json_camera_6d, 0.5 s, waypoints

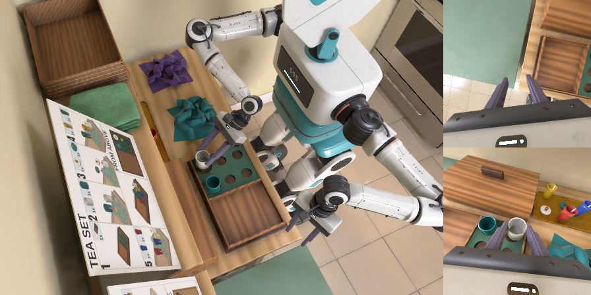R -62 30 1278, -63 66 40, -52 -75 41, 52. L 233 269 1086, -21 63 75, -69 -64 34, 50. Base. Camera 1230, 3 -49 -87
{"right": {"position": [-0.062, 0.030, 1.278], "rotation": [-0.575, -0.047, -0.817, -0.523, -0.747, 0.411], "gripper": 0.052}, "left": {"position": [0.233, 0.269, 1.086], "rotation": [-0.693, 0.444, -0.568, -0.689, -0.640, 0.340], "gripper": 0.050}, "base": [0.000, 0.000, 0.000]}

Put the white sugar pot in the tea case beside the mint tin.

{"right": {"position": [-0.057, 0.040, 1.280], "rotation": [-0.574, -0.048, -0.817, -0.524, -0.745, 0.412], "gripper": 0.045}, "left": {"position": [0.233, 0.269, 1.086], "rotation": [-0.695, 0.445, -0.565, -0.689, -0.638, 0.344], "gripper": 0.050}, "base": [0.000, 0.000, 0.000]}
